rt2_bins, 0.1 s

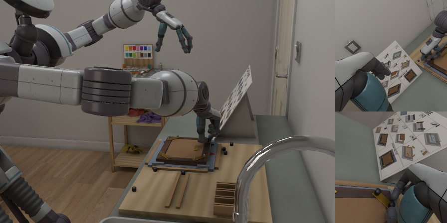R 747 185 51, 2 3 -100, 50 86 3, 9, tips 24 37 132, 26 77 135, 9 55 80. L 553 475 371, 0 0 -100, -97 25 0, 119, tips 21 14 152, 30 -130 154, 6 -130 154. Base. Camera 855 -1153 574, -19 94 -29, 98 19 -2

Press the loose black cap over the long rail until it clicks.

0 128 128 128 128 128 128 238 128 128 128 128 128 128 128 128 130 128 128 128 128 128 128 0 128 128 128 128 128 128 128 128 128 128 128 128
